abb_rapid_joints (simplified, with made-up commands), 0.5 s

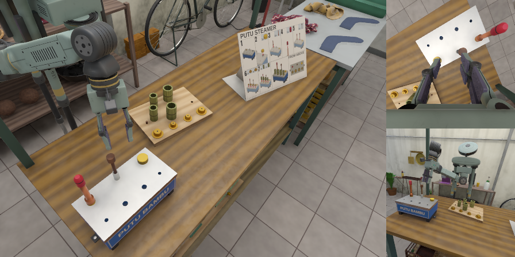R joints 71 107 -66 89 -85 103 49, 734 -240 268, 24 -13 -96, -48 -88 0, 45. Torso joints 619. Base. Camera 1125 -448 781, -39 54 -75, 76 65 7
MoveAbsJ [71.4,106.6,-66.2,89.0,-85.5,103.4,49.3], v10, fine, tool0;
g_MoveTo 44.9;
Set_torso [618.6];
Set_base [0.0,0.0,0.0];

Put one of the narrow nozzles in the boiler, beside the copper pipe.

MoveAbsJ [70.8,104.9,-67.1,105.4,-81.0,96.5,47.6], v300, fine, tool0;
Set_base [-0.1,0.1,0.0];
